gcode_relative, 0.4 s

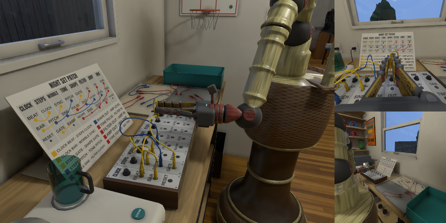R 654 323 1008, 95 -31 -2, -31 -95 1, 8. Base. Camera 687 1012 1318, -7 -90 -42, -100 8 0

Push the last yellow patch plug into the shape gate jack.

G91 G1 X-10.7 Y2.0 Z-38.6 A0.1 B-0.2 C0.0 S0.0
